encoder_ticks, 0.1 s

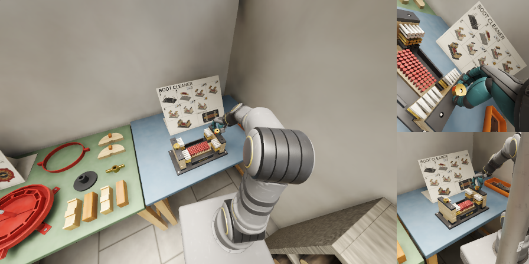R joints 8 4 -13 119 42 35 -68, 464 -72 139, -1 1 -100, 95 30 -1, 23, tips 12 21 104, 20 57 105, 6 57 105. Torso joints 507. Base. Camera 16 140 658, 66 -16 -74, -23 -97 0
2143,2091,1903,3401,2527,2448,1271,23,12,21,104,20,57,105,6,57,105,507,0,0,2048

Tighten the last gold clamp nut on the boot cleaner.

2094,2035,1933,3464,2206,2287,1829,9,14,40,99,19,50,103,5,48,102,507,0,0,2048
